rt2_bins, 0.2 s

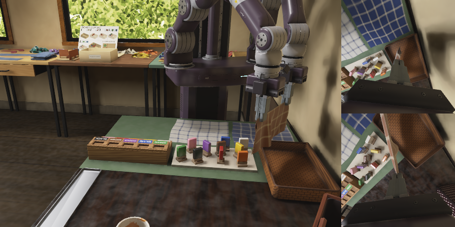R 511 -50 218, 0 0 -100, 81 59 0, 2. L 393 109 216, 0 0 -100, 81 59 0, 2. Base. Camera 1211 -477 525, -91 20 -36, 21 98 0

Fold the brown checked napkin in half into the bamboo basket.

0 137 139 128 130 125 136 248 133 136 128 132 125 136 250 128 128 128
